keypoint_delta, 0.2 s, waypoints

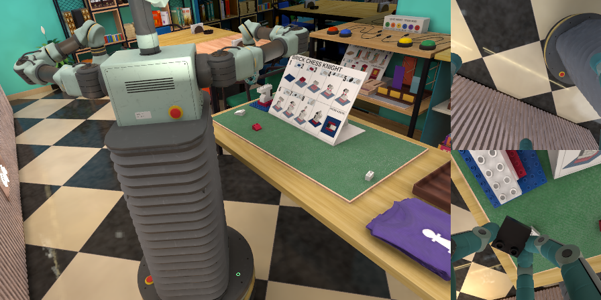R 74 536 1482, 0 100 0, -30 0 -96, 17, tips 0 -40 146, 5 2 146, -5 2 146. L -555 450 1329, 0 100 0, 100 0 0, 142, tips 0 82 147, 71 -41 147, -71 -41 147. Base. Camera 702, -5 52 85, 100 10 0

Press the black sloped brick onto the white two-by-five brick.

R530499516482500518517499482t500527491i468483471m532483472 L500500500500500500500500500 B500500500
